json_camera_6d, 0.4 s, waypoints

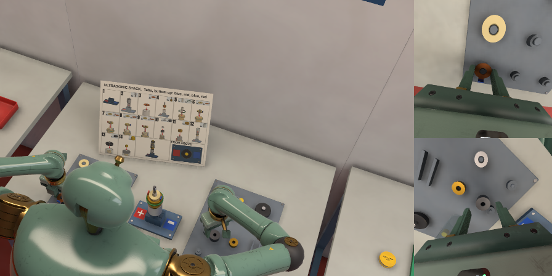R 31 319 1751, -7 61 79, -89 33 -33, 56. L -526 211 1831, -7 61 79, 93 33 -17, 36. Base. Camera 1641, 7 -60 -79
{"right": {"position": [0.031, 0.319, 1.751], "rotation": [0.460, 0.725, -0.513, -0.885, 0.328, -0.329], "gripper": 0.056}, "left": {"position": [-0.526, 0.211, 1.831], "rotation": [0.359, -0.725, 0.588, 0.931, 0.325, -0.168], "gripper": 0.036}, "base": [0.000, 0.000, 0.000]}

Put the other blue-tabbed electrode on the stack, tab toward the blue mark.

{"right": {"position": [0.031, 0.319, 1.750], "rotation": [0.449, 0.728, -0.519, -0.891, 0.319, -0.323], "gripper": 0.056}, "left": {"position": [-0.502, 0.181, 1.792], "rotation": [0.269, -0.755, 0.598, 0.961, 0.254, -0.112], "gripper": 0.033}, "base": [0.000, 0.000, -0.001]}
